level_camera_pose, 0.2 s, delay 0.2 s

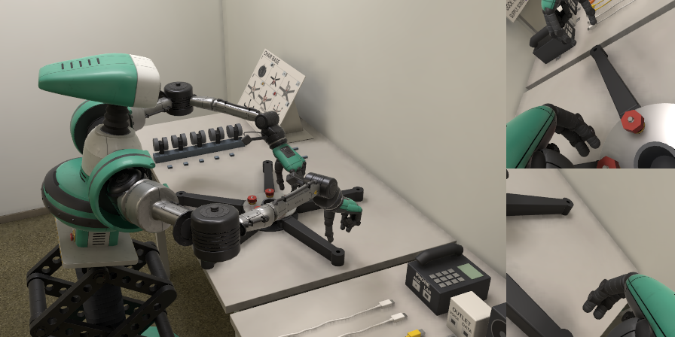R 200 852 1261, 1 100 1, 69 -1 73, 52, tips 15 13 124, 24 80 125, 7 81 125, -10 41 66, -21 39 59. L 83 869 1525, 1 100 1, -66 0 75, 38, tips 15 -20 124, 24 -74 126, 6 -73 126, -10 -40 66, -21 -39 60. Base. Camera 954, -1 46 89, 100 3 0
R550713565501600501569499573052t500500500i500500500m500500500r500500500l500500500 L521717631501600501434500575038t500500500i500500500m500500500r500500500l500500500 B500500500

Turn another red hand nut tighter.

Rl501500500 L521716631501600500434500575038t501501500
